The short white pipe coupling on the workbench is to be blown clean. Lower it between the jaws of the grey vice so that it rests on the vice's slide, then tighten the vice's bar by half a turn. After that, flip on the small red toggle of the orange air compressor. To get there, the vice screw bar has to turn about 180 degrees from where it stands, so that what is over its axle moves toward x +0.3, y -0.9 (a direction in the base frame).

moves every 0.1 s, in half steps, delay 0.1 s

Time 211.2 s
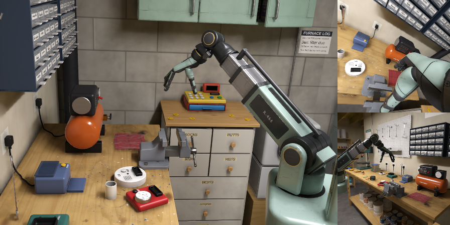C519 R519599604500600500403500526096t515488623i521606624m504606625r487607622e561563585

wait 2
Ri501500500r500489501
Ri502500500m501500500r500458494
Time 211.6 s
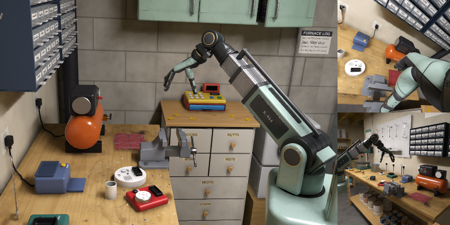C519 R519599604500600500403500526096t515488623i521606624m504606625r487606622e561563585

Rm502500500r502437467
Rm502500500r503451448
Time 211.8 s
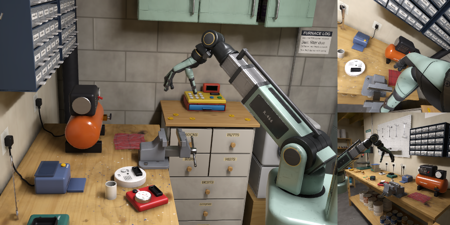C519 R519599604500600500403500526096t515488623i523605624m505606625r487575619e561563585

Ri501500500r502480459
Rr501497481
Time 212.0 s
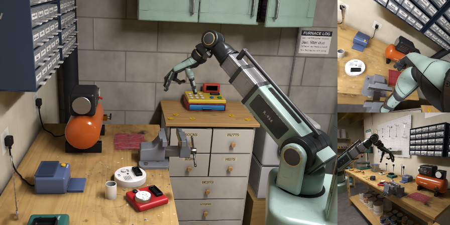C519 R519599604500600500403500526096t515488623i523606624m506606625r490540580e561563585

Rr500499493
Ri500498501r500500495
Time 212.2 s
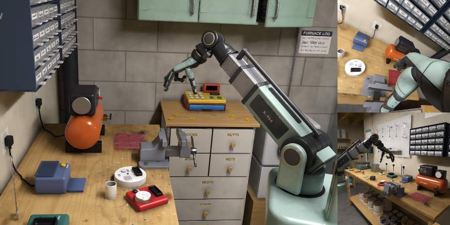C519 R519599604500600500403500526096t515488623i524605624m506606625r490539571e561563585

R491506492500502500500t500504501i500493501m500496500
R478518480500506500500t500507501i500490501m500493500
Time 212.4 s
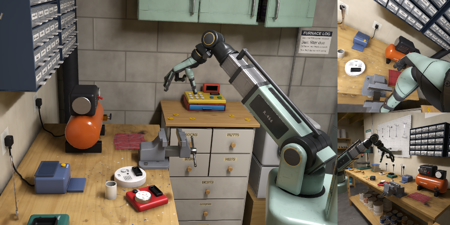C519 R519599604500600500403500526096t515488623i524604625m506606625r490539567e561563585

R461536459500512500500t500509501i500489500m500490500
R445552441500518500500t500510500i500495500m500490500
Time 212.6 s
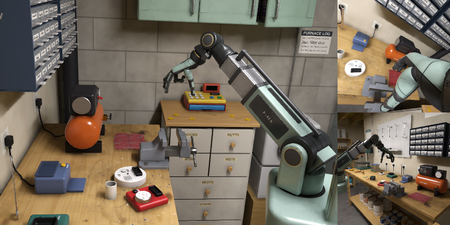C519 R518601602500600500404500528090t515493624i524596626m506601625r490540567e560564584

R432562430500520500500t500505500i500496500m500495500
R427568423500522500500t500505500i500497500m500495500
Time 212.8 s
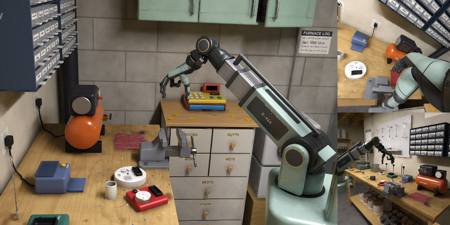C519 R513606597500600500405500533079t515500624i524592626m506594625r490540567e557567579

R424570419500522500500t500505501i500499500m500498500
R422572418500524500500t500517500i500494500m500492499r500501498
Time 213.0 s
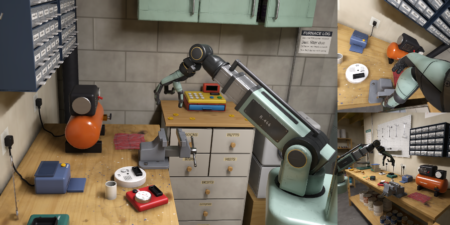C519 R507611591501600500408501539074t515502624i523590626m506592625r490540567e552572573

R423570417499524502500t500502500i500499500m500498500r500501500
R423570417501524503500t500507500i500495500m500495500r500500499
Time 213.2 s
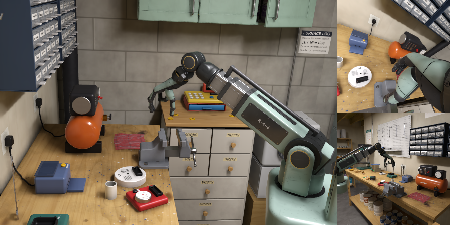C519 R500618584501600500411501545062t515511625i523587626m506588625r490540565e547577565

R423570417501522503500t500493500i500502500m500501501r500500501
R422570418500522500500
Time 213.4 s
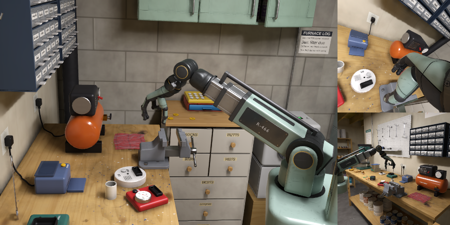C519 R494624577500600500414500551061t515511625i523586626m506587625r490540566e542581558

R422570418500522500500m500502500
R424570419499524502500
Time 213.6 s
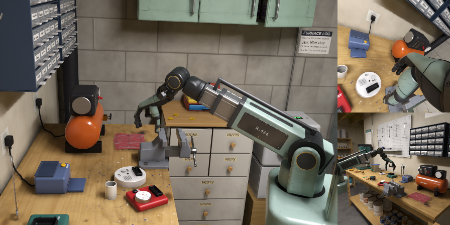C519 R487629570501600500417500557068t515506625i524589626m506588626r490541566e536586552

R424572419499524502500
R424574419499524502500
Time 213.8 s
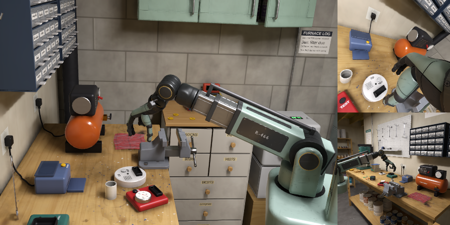C519 R481635563500600500422500562069t515505625i524589626m506589625r490541566e530591545

R425576422500524500500
R427578423500526500500
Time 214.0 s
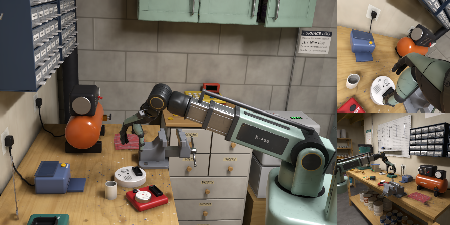C519 R475642556500600500426500568069t515504625i524589626m506589625r490541566e523596538

R429578426500526500500
R434578430499526502500
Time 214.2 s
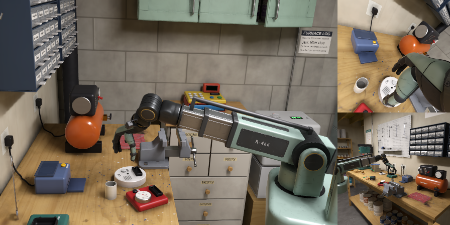C519 R469648550500600500431500573069t515504625i524589626m506589625r490541566e517601532

R446570444499522502500
R459556458500518500500
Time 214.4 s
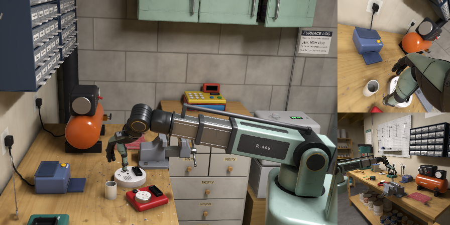C519 R463655544500600501437500578069t515504625i524589626m506589625r490541566e510606526

R476538474498512499500
hold
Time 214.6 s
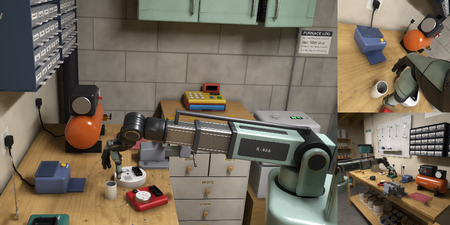C519 R460660540500600501441500581069t515504625i524589626m506589625r490541566e505610521

hold
hold
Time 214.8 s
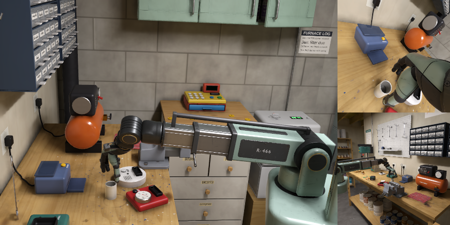C519 R459661539500600500443500582069t515504625i524589626m506589625r490541566e503612520

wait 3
R498498504
hold
hold
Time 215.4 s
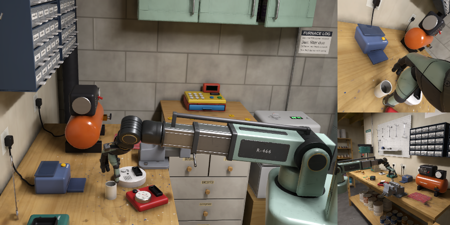C519 R459661539500600500443500582069t515504625i524589626m506589625r490541566e503612520

hold
R500502500t500498500
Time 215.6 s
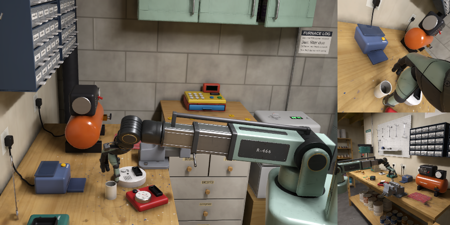C519 R459661540500600500443500582069t515504625i524589626m506589625r490541566e503612520

R500516500t500502500i500497500m500496500
R501532498t500503500i500496500m500495500
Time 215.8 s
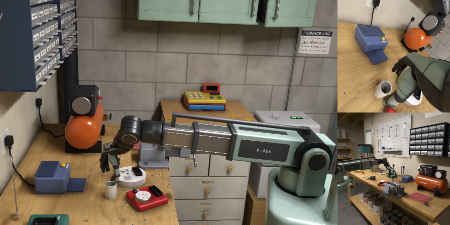C519 R459661540500600500443500582070t515504625i524589626m506589625r490541566e503612520

R500542500i500496500m500495500
R500546500t500503500i500496500m500495500
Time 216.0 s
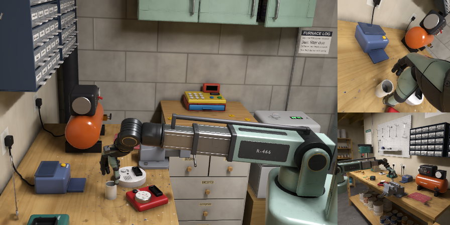C519 R459664539500600500443500582064t515506625i523586626m506585625r490541566e503614520

R500544500t500503500i500496500m500495500
R500540500i500496500m500495500
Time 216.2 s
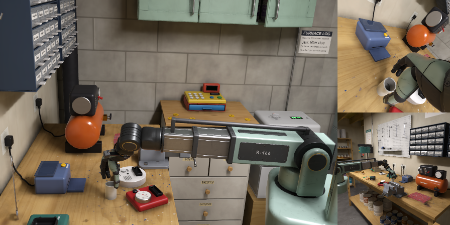C519 R459668539500600500443500582060t515507625i523583626m506582625r490541566e503617520

R500526500t500503500i500495500m500495500
R499512502t500503500i500495500m500495500
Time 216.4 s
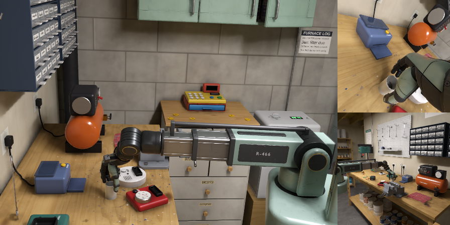C519 R459672539500600500443500582056t515509625i523581626m506579625r490541566e503620520

Rt500504500i500495500m500495500
Ri500495500m500495500
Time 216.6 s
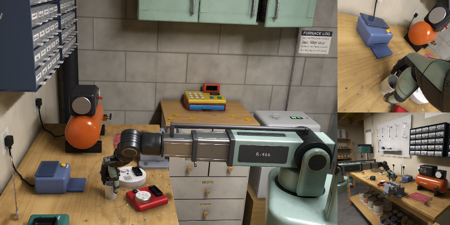C519 R459673539500600500443500582050t515511625i523577626m506576625r490541566e503621519

Rt500504500i500494500m500495500
Rt500505500i500494500m500495500
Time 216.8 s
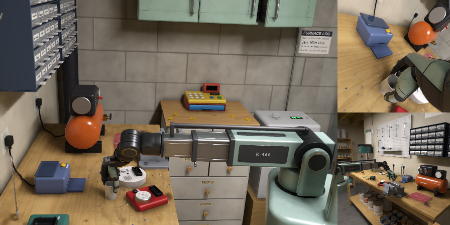C519 R459673539500600500443500582045t515513625i523574626m506572625r490541566e503622520

Rt500505500i500494500m500495500
Rt500505500i500494500m500495500
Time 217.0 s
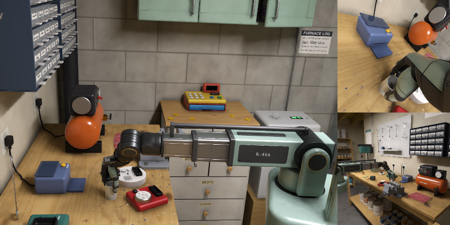C519 R459673539500600500443500582039t515516625i523570626m506569625r490541566e503622520

Rt500501500i500494500m500499500
Rt500506499i500498499m500498499r500500499
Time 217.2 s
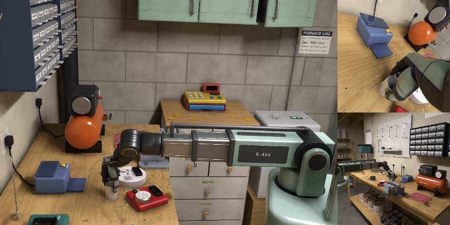C519 R459673539500600500443500582036t515516625i524568626m506567626r490541566e503622520

Rt501515497i499495498m500495498r500500497
Rt502524495i499491497m500491496
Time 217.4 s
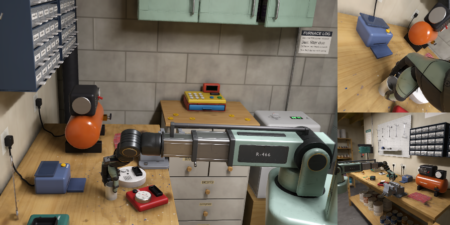C519 R459673539500600500443500582035t515517625i524568626m506567625r490541566e503621520

R500486500t501523495i499489497m500490496r500500497
R500464500t501523495i499487497m500488496r500500497
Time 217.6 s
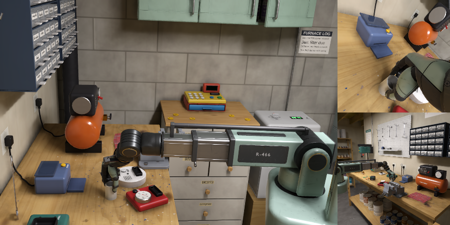C519 R459673539500600500443500582033t516519624i524568625m506567625r490541564e503622520

R509438515500504500500m500489496
R525418539500510500500i498488497r500500497
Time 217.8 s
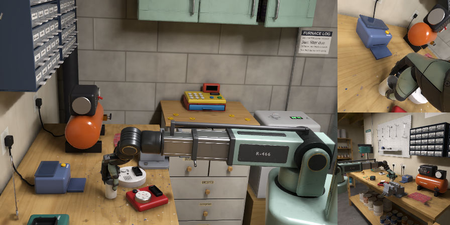C519 R459670539500600500443500582033t515519624i524567626m506567625r490541562e503620519

R544410565500516500500
R558412584500520500500r500501497
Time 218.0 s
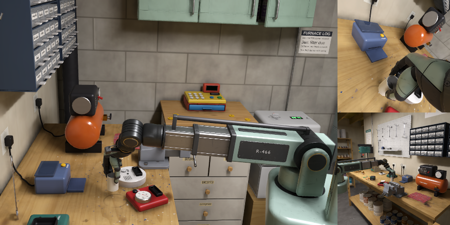C519 R461663542500600500445500584033t515519624i524567626m507567625r490541560e504615521

R566420594500520500500
R570428600500520500500
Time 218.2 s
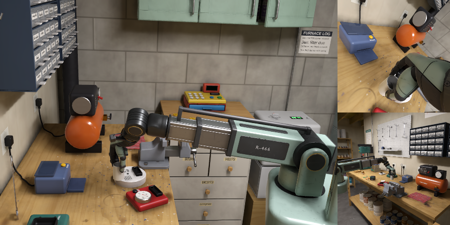C519 R466655549500600500450500587033t515519625i524567626m506567625r490541558e507609525

R573434603500518500500t502523494r500501498
R574438606501518498500
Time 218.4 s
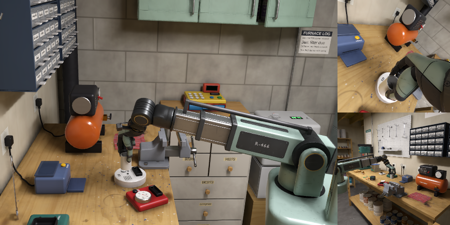C519 R472649558500600499455501589033t515519624i524567626m506567625r490542558e512604531

R575442609503518499500
R575446609503518499500
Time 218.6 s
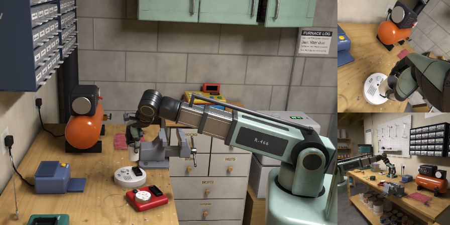C519 R478644566500600499459501591033t515519624i524567626m506567625r490542556e516600538

R577450609502516501500
R576452611500516500500
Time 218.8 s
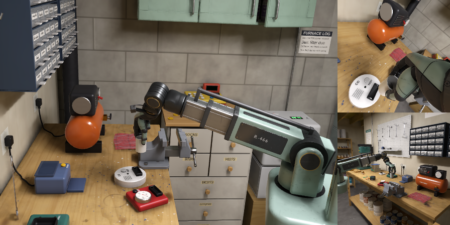C519 R485640575500600500464500593033t515519624i524567626m506567625r490542556e521596544

R578458612501518498500
R579466615501518498500
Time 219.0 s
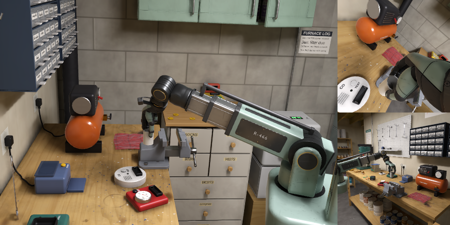C519 R491636585499600499468500595033t515519624i524567626m506567625r490542556e525593551

R579476615503518499500
R580488613502520501500t503523495r500501500
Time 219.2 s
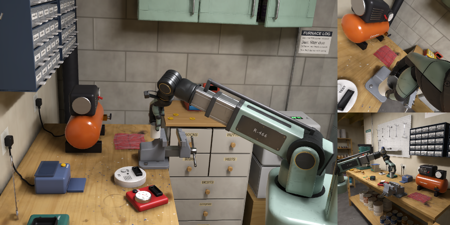C519 R498633594500600499473501596033t515519624i524567626m506567625r490542556e530590558

R574502606502520501500
R566516594501520498500
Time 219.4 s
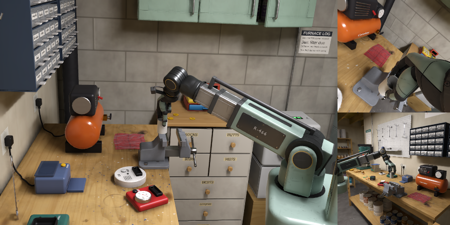C519 R504632604499600500479500598033t516519624i524567626m506567625r490543556e534589565

R552528577501518498500
R539534556501516498500
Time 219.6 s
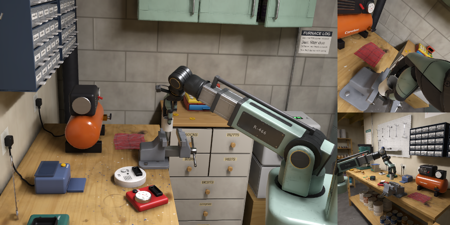C519 R510634611500600500484500599033t516519624i524567626m506566625r490543556e538590571

R524530536
R512518518
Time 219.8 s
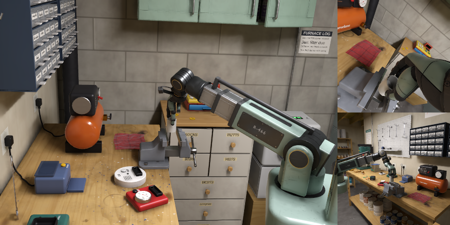C519 R513637616500600499489501599033t516519624i524567626m506566625r490543556e540592575

hold
R501502503500502500500
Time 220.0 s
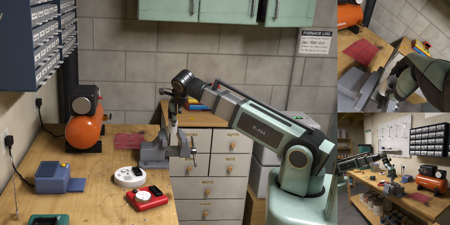C519 R514638617500600500490500599033t516519624i524567626m506566625r490543556e541594577

hold
hold
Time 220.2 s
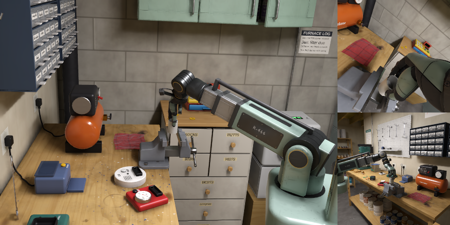C519 R514638617500600500490500600033t516519624i524567626m506566625r490543556e541594577

R499508502
R498516504
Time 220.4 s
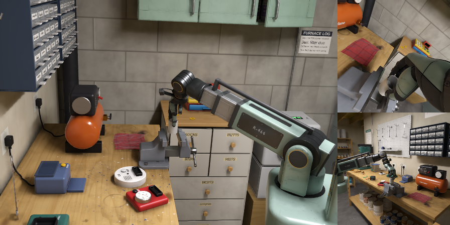C519 R514638618500600500491500600033t516519624i524567626m506566625r490543556e541594577

R498524504502500501500
R499528502
